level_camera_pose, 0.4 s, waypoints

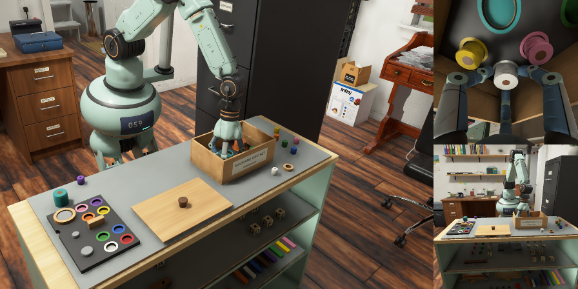R 68 656 973, -2 98 -18, 78 -10 -62, 49, tips 0 -32 146, 29 16 146, -28 16 146. Base. Camera 1506, 3 52 85, 100 -6 0
R517664493498598482578490438049t500500500i500500500m500500500 B500500500

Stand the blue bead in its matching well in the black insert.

R518655494498599483578491438049t500502500i498500500m501499500
